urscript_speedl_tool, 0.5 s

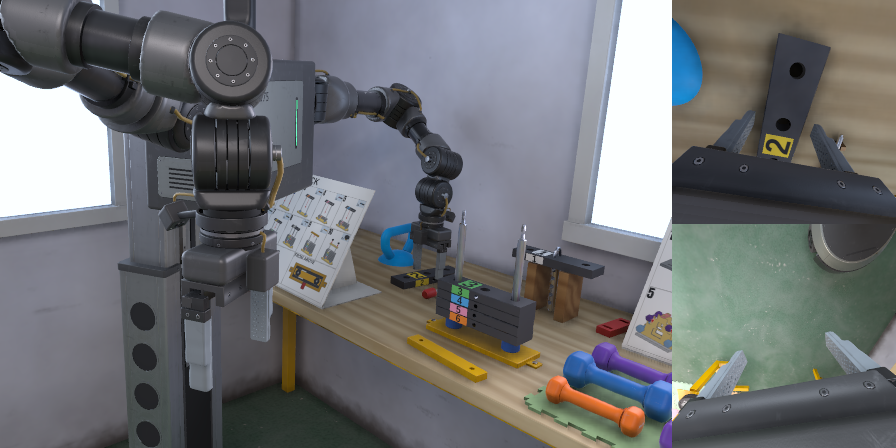R -97 293 592, 0 100 0, 36 0 93, 110. L 262 517 1560, 0 100 0, 54 0 -84, 78. Base. Camera 1308, 1 25 97, 100 -3 0

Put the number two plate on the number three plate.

speedl(in_tool([0.000, 0.000, 0.000, 0.00, 0.00, 0.00]), a=5) # right
rq_move(0) # right
speedl(in_tool([0.000, 0.000, 0.028, 0.01, 0.00, 0.00]), a=5) # left
rq_move(161) # left
set_base([0.000, 0.000, 0.000])
